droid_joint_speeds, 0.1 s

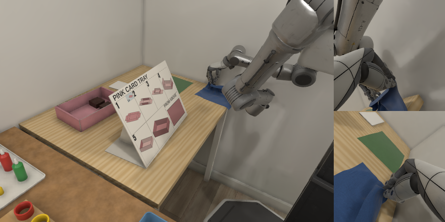R joints 11 20 -19 93 14 -58 2, 617 -276 64, 5 -11 -99, 94 34 1, 0, tips 17 43 135, 25 55 136, 7 55 135, -11 52 132. L joints 30 -8 -92 65 98 56 -63, 444 -313 87, 65 -57 -50, -38 32 -87, 0, tips 17 -41 135, 21 -55 136, 7 -53 136, -12 -52 131. Torso joints 941. Base. Camera -43 835 630, 57 -62 -54, -70 -71 7

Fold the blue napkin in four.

[-0.01, -0.03, -0.01, -0.05, 0.01, 0.08, 0.00, 1.00, 0.000, 0.000, 0.000, 0.000, 0.000, 0.000, 0.000, 0.000, 0.000, 0.000, 0.000, 0.000, 0.03, 0.02, -0.11, -0.03, 0.04, 0.09, 0.08, 1.00, 0.000, 0.000, 0.000, 0.000, 0.000, 0.000, 0.000, 0.000, 0.000, 0.000, 0.000, 0.000, -0.004, 0.000, 0.000, 0.00]
